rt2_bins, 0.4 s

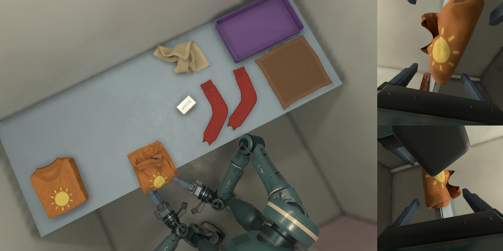R 421 -67 808, 98 19 -7, 8 -2 100, 106. L 473 44 802, 96 -26 -10, -9 3 -100, 105. Base. Camera 431 -156 2061, 8 -11 -99, -79 -62 0

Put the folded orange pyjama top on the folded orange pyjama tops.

0 136 129 128 129 123 128 10 135 125 128 126 124 128 11 128 128 128
